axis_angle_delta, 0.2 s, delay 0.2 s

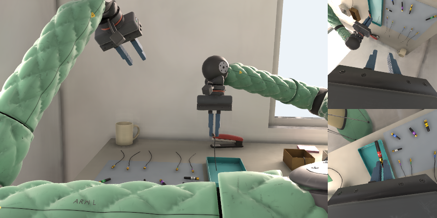R 603 -119 943, -15 15 -98, 80 60 -3, 7. L 668 144 1183, 20 -71 -68, 73 57 -37, 30. Camera -58 665 1202, 75 -64 -18, -65 -76 1

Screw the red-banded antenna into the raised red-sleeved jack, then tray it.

right position: -3.6 -3.7 -8.4; rotation: -0.61 -0.69 0.39 15.3; gripper: 0.0
left position: 0.0 -0.1 0.0
